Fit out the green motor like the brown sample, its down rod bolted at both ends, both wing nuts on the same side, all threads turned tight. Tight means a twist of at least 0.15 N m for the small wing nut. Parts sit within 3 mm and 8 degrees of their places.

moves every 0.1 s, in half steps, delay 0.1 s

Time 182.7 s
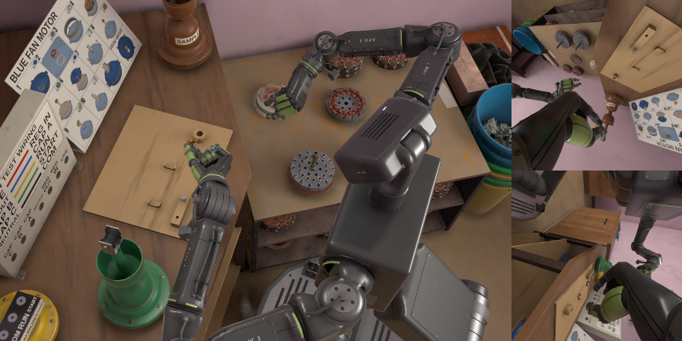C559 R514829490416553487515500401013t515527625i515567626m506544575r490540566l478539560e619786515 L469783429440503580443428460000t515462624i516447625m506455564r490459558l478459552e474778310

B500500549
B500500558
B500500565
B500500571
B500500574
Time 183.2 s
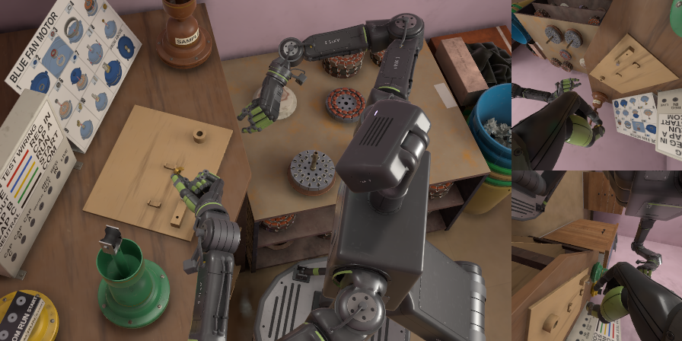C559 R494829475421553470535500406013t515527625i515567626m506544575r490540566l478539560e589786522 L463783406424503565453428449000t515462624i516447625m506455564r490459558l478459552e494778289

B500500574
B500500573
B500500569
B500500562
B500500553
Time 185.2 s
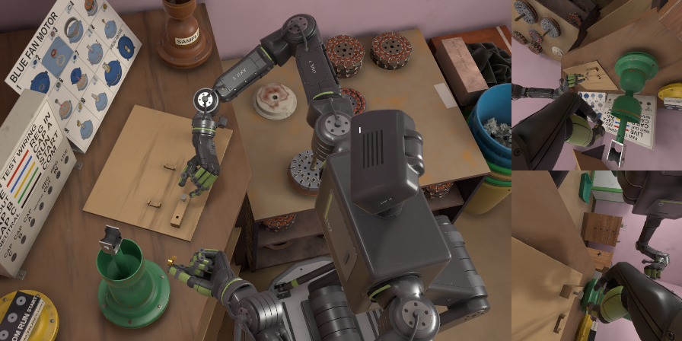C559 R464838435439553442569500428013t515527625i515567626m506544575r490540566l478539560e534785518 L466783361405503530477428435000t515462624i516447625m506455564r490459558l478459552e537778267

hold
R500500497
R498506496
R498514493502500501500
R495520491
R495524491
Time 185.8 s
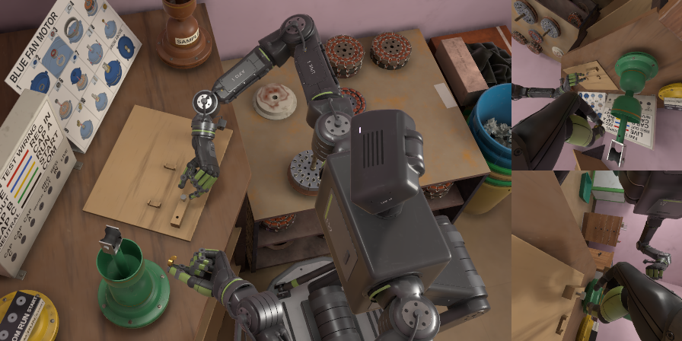C559 R464841434438553442569500427013t515527625i515567626m506544575r490540566l478539560e532785517 L466783361405503530477428435000t515462624i516447625m506455564r490459558l478459552e537778267

R495522491 Lt502492498i501506498r500499499
R495516494
R498510496
hold
hold
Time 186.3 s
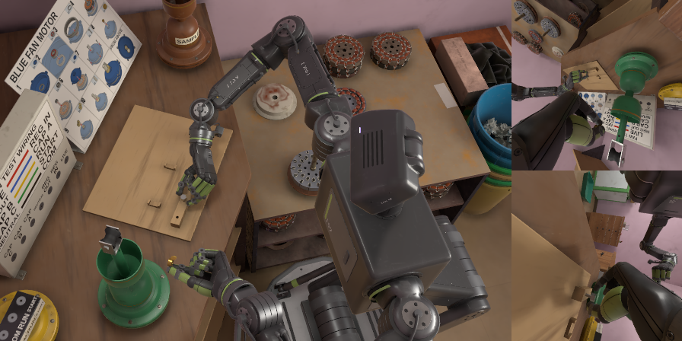C559 R462846433439553442569500428013t515527625i515567626m506544575r490540566l478539560e528786516 L466783361405503530477428435000t516461624i516447626m506455564r490458557l478459552e537778267

hold
Rt500506500i500494500
hold
Rt500506500i501494500
Rt500505500i501494500
Rt500505500i501494500
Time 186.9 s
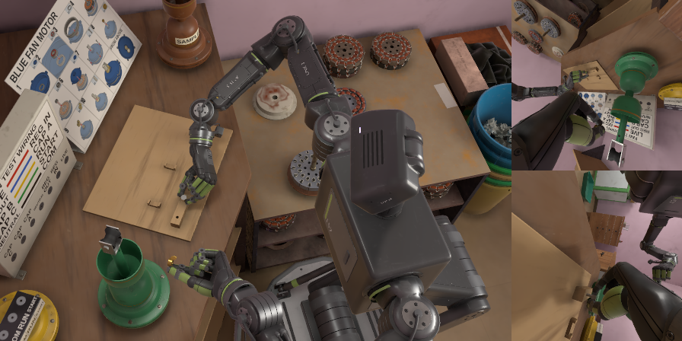C559 R462846433438553442569500427004t515533625i516560626m506544575r490540566l478539560e528786516 L466783361405503530477428435000t516461624i516447626m506455564r490458557l478459552e537778267

Rt500501499i500497499
Rt501506498i501494498m500500499r500500499l500500499
Rt501510496i502490496m500500497r500500497l501500497
Rt501513496i502488496
Rm500500497r500500497l501501497
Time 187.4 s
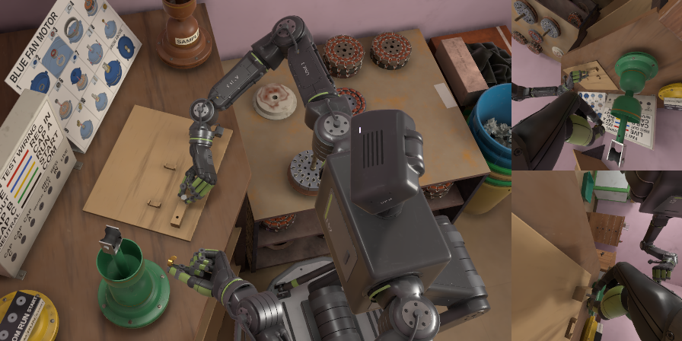C559 R462846433438553442569500427002t515534624i516558626m506544572r490540564l479539558e528786516 L466783361405503530477428435000t516461624i516447626m506455564r490458557l478459552e537778267

Rm500500497r500500497l501500497
Rm500500497l500500498
Rm500500497r500500497l500500498
hold
Rm500500497r500501497l500501498
R501496498
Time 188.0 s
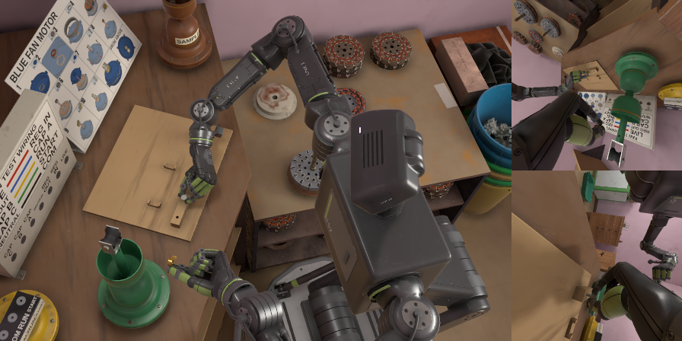C559 R462846433438553442569500427002t515534624i516558626m506544568r490540559l478540554e528786516 L466783361405503530477428435000t516461624i516447626m506455564r490458557l478459552e537778267

R500490497m500500497r500501498l500501498
R500480497
R501472498m500500497r500501499l500501498
R498462493500500497500
R491452485498500493500
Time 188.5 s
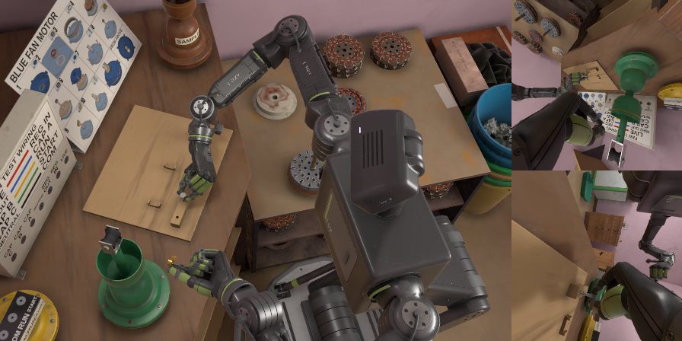C559 R462840432439554442569500427002t515534624i516558626m507544563r490542557l478542551e530785517 L466783361405503530477428435000t516461624i516447626m506455564r490458557l478459552e537778267

R481440472494502485500m500501499r500501499
R469430458493502477500
R457424444490502467500 L500498497
R447418434489504459500 L497500498503500500500
R444414429489504456500e410476453 L490500500507502498500e500502500
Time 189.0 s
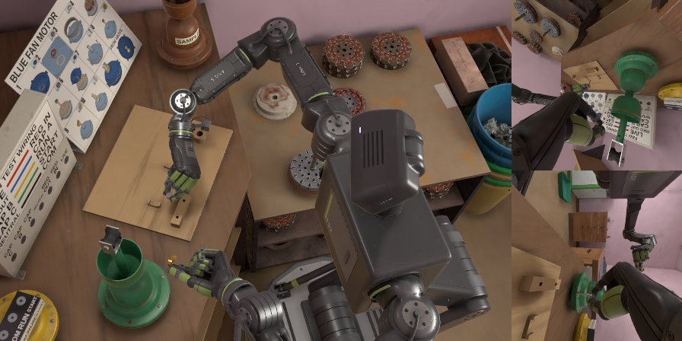C559 R452822420453564439564477427002t515534624i516558626m507545562r490542556l478542551e515784511 L466783361405503530477428434000t516461624i516447626m506455564r490458557l478459552e537778267

R445412427489504456500e410468446 L483500502512502494500e494510505
R445412427487504457500 L472500504518502493500
R445414427486504456500 L462502506523504493500
R444414429486504456500 L457500507527506491500
R444414429487504455500 L457500507530506490500
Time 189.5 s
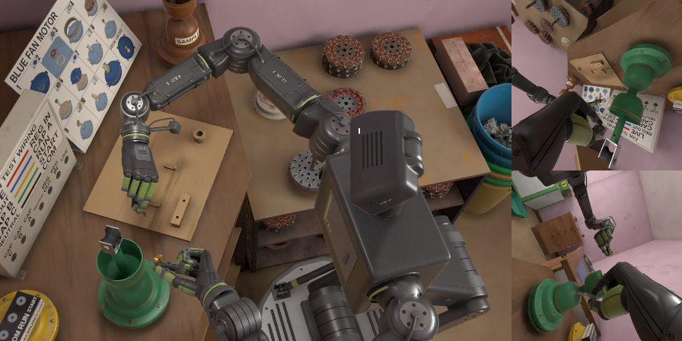C559 R437799400481571432545445430002t515534624i516558626m507545562r490542556l478542551e492776494 L456783363406505534469443423000t516461624i516447626m506455564r490458557l478459552e534784269

R446418430489504456500 L458502505527504491500
R447422431489504456500 L464502505525502491500
R450434434486504453500 L474500505519502495500
R457456439485502448500 L482500504512502497500
R465482447485502448500 L490498503507502498500
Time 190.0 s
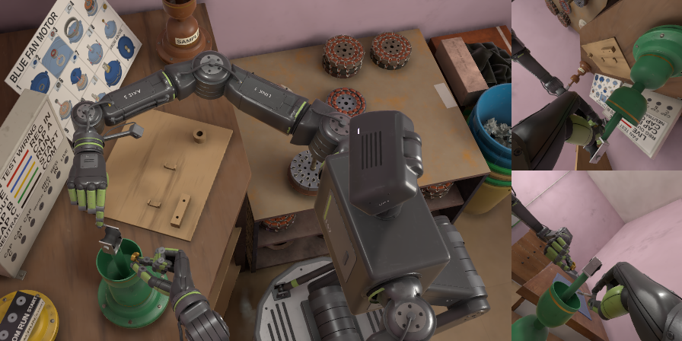C559 R424780381512564424512424437002t515534624i516558626m507545562r490542556l478542551e477772469 L447784364407504538464462415000t516461624i516447626m506455564r490458557l478459552e530791272

R473504459485500451500
R484516472487500457500
R492516481490500470500
R497510490493500482500
hold
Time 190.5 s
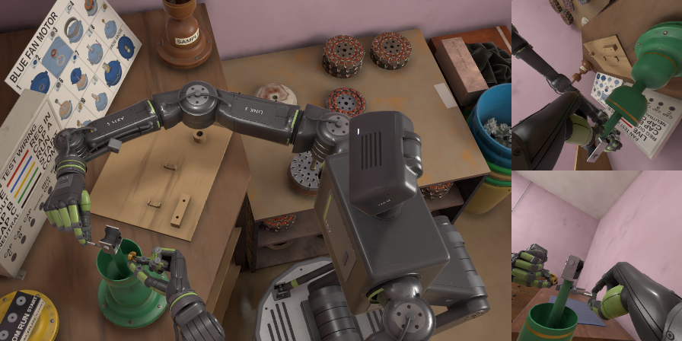C559 R420782374532549419484418445002t515534624i516558626m507545562r490542556l478542551e473780457 L446784364408504538463464415000t516461624i516447626m506455564r490458557l478459552e529791273

hold
hold
R503498500 Lt500493498i501507498
Rt502511497r499501500
hold
hold
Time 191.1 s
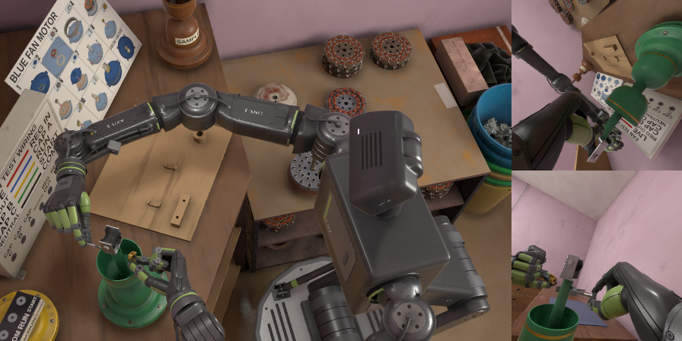C559 R420783373532549419484418445002t515534624i516558626m507545562r490543556l478542551e473780457 L446784364408504538463464415000t515461624i516446626m506455564r490458557l478459552e529791273

hold
hold
R504498501 L503498502
L505498504
R504496501
hold
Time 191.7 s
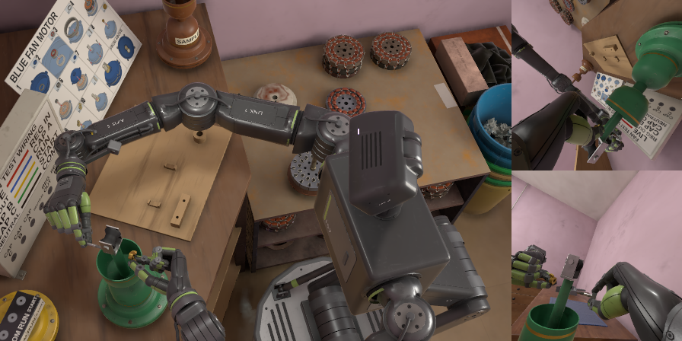C559 R420783374532549419484418445002t516534624i516558626m507545562r489543556l478542551e473780458 L446784365408504538463464415000t515461624i516446626m506455564r490458557l478459552e529791273

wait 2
R504498501
R506496502500502500500
R509496502500502497500
R512494501498502496500
R513494503498502496500
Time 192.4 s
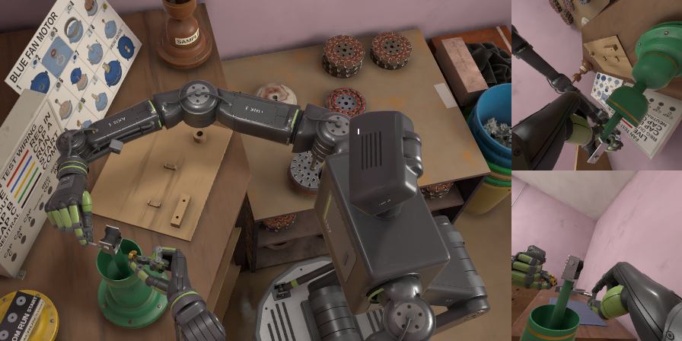C559 R421782374532548418482418445002t516534624i516558626m507545562r489543556l478542551e474780461 L446784365408504538463464415000t515461624i516446626m506455564r490458557l478459552e529791273

R510494503500504497500
R509494502500502497500
hold
R506498499
hold
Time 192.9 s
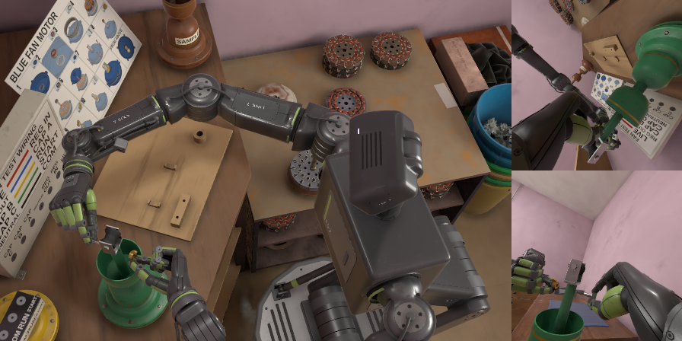C559 R423782374532547417480418446002t516534624i516558626m507545562r489543556l478542551e474780464 L446784365408504538463464415000t515461624i516446626m506455564r490458557l478459552e529791273

R503498500500502500500
hold
hold
Lt502493498
hold
hold
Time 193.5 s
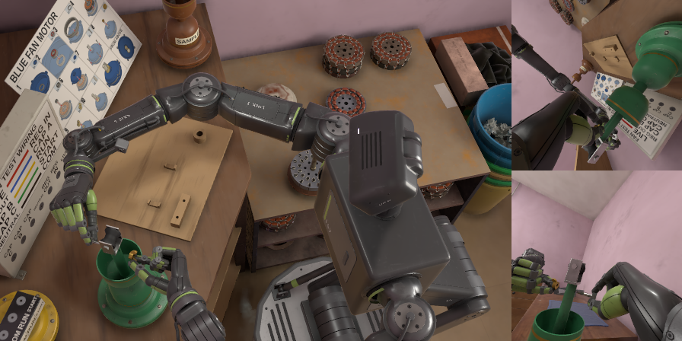C559 R423782374531547417479418446002t516534624i516558626m507545562r489543556l478542551e475780464 L446784365408504538463464415000t515461624i516446626m506455564r490458557l478459552e529791273

R504498498500502500500
hold
R506496499
hold
R506498499
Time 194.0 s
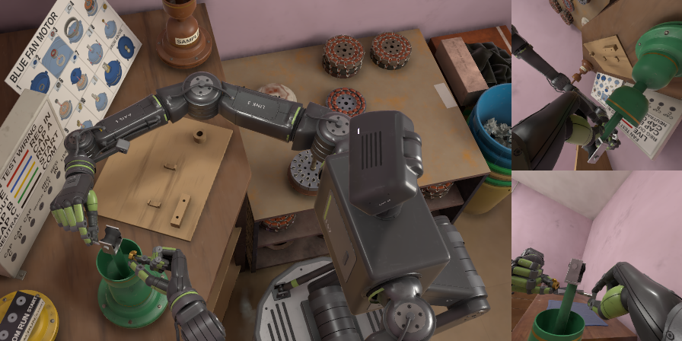C559 R423782374530547417478418446002t516534624i516558626m507545562r489543556l478542551e475780465 L446784365408504538463464415000t515461624i516446626m506455564r490458557l478459552e529791273

R506498499
R506498499
R507496498
hold
R506498499e498490496
